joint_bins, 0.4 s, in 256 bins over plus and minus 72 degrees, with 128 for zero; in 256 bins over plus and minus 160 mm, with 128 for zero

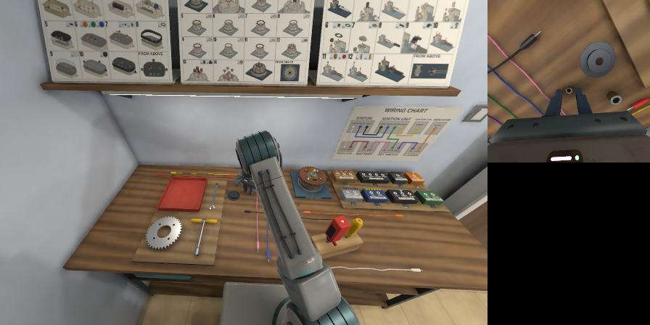R joints -26 54 -16 88 19 41 34, 615 153 24, 0 0 -100, 54 84 0, 26. Torso joints 592. Base. Head 2 41. Camera 8 154 761, 75 3 -66, 4 -100 0

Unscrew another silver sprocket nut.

131 117 119 130 131 139 143 47 128 128 128 128 128 128
